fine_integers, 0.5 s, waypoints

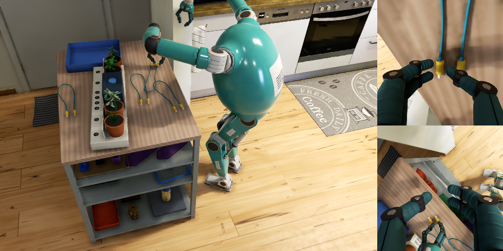R 486 -237 202, 21 0 -98, -98 -7 -21, 25, tips 0 -22 145, 12 20 146, -12 20 146. L 536 23 40, 0 -7 -100, 94 34 -2, 20, tips 0 18 145, 12 -18 146, -12 -18 146. Base. Camera -442 1606 1293, 30 -65 -70, -90 -45 2
48592,-23728,20153,-21880,20417,-2306,2535,0,-2207,14544,1152,2037,14627,-1151,2038,14627,53647,2264,3973,17832,25338,-853,1961,0,1826,14475,1152,-1845,14594,-1151,-1845,14594,0,0,0

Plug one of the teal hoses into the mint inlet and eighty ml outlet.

48585,-23739,20218,-21871,20413,-2316,2545,0,-2227,14499,1152,2049,14622,-1152,2049,14622,53686,2221,2042,17810,25338,-847,2128,0,2026,14575,1151,-1845,14694,-1152,-1845,14694,-1,-6,0
